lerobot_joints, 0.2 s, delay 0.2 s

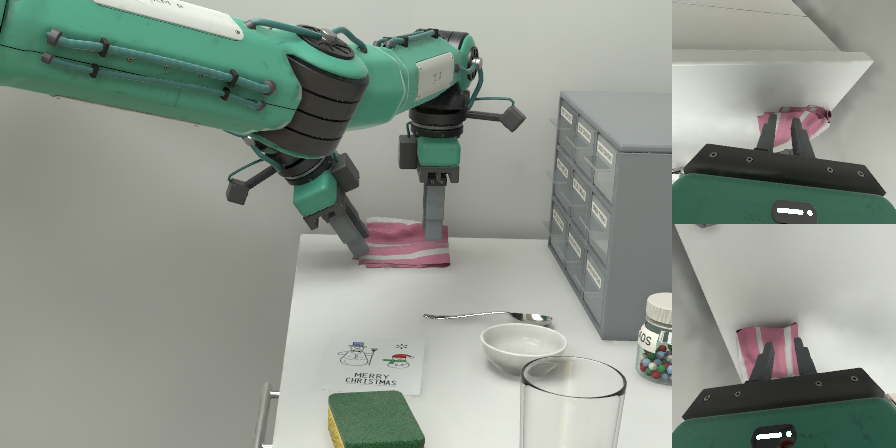R joints 73 13 -67 40 66 -86 -112, 810 -185 50, 5 4 -100, -69 -72 -6, 30. L joints 83 -1 -110 64 -124 51 -146, 749 -115 29, 57 -15 -81, 67 66 34, 22. Torso joints 624. Camera -222 -1052 440, 68 68 -28, 71 -70 2
{"right_j1.pos": 72.9, "right_j2.pos": 13.2, "right_j3.pos": -66.7, "right_j4.pos": 40.0, "right_j5.pos": 65.5, "right_j6.pos": -85.5, "right_j7.pos": -112.4, "right_grip.pos": 27, "left_j1.pos": 83.4, "left_j2.pos": -1.1, "left_j3.pos": -110.2, "left_j4.pos": 64.0, "left_j5.pos": -123.5, "left_j6.pos": 50.6, "left_j7.pos": -146.0, "left_grip.pos": 20, "t1.pos": 624.4}

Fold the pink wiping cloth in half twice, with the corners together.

{"right_j1.pos": 72.9, "right_j2.pos": 13.1, "right_j3.pos": -66.7, "right_j4.pos": 39.9, "right_j5.pos": 65.5, "right_j6.pos": -85.5, "right_j7.pos": -112.4, "right_grip.pos": 27, "left_j1.pos": 82.7, "left_j2.pos": -2.0, "left_j3.pos": -110.5, "left_j4.pos": 62.8, "left_j5.pos": -123.8, "left_j6.pos": 50.2, "left_j7.pos": -145.9, "left_grip.pos": 20, "t1.pos": 624.4}
